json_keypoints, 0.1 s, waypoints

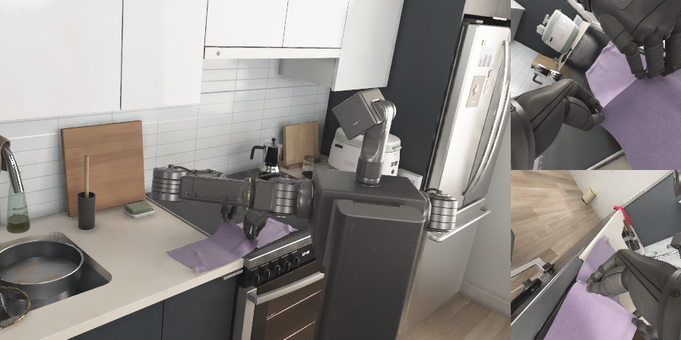R 364 265 956, 11 15 -98, -73 69 2, 0, tips 12 32 106, 18 42 105, 3 42 106, -11 38 102, -23 40 92. L 447 358 977, 12 10 -99, -75 66 -2, 0, tips 13 -34 103, 17 -46 105, 3 -47 104, -10 -43 102, -24 -45 92. Camera -1170 345 1739, 94 -4 -33, 0 -99 11
{"right": {"points": [350.5, 246.5, 1074.1, 371.3, 257.8, 956.1, 356.7, 271.5, 956.5], "thumb": [12.1, 32.4, 105.7], "index": [18.3, 41.6, 105.4], "middle": [3.0, 41.9, 105.7], "ring": [-10.8, 38.3, 102.4], "little": [-23.4, 40.1, 92.2]}, "left": {"points": [432.5, 345.1, 1095.9, 439.2, 364.4, 977.3, 454.6, 350.9, 977.7], "thumb": [13.0, -33.8, 102.8], "index": [17.4, -46.5, 104.7], "middle": [3.5, -47.3, 104.2], "ring": [-10.3, -43.2, 102.3], "little": [-23.6, -45.3, 91.9]}}

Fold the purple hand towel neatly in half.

{"right": {"points": [347.9, 249.9, 1095.6, 368.6, 261.3, 977.6, 354.1, 275.0, 978.0], "thumb": [14.1, 48.4, 100.1], "index": [17.0, 33.5, 102.2], "middle": [3.6, 38.3, 104.9], "ring": [-10.8, 38.0, 102.4]}, "left": {"points": [430.7, 347.1, 1108.9, 437.5, 366.6, 990.3, 453.1, 353.1, 990.7], "thumb": [13.1, -34.1, 102.7], "index": [17.3, -45.2, 104.0], "middle": [3.5, -47.8, 103.6], "ring": [-10.3, -43.6, 102.3], "little": [-23.5, -46.2, 91.9]}}
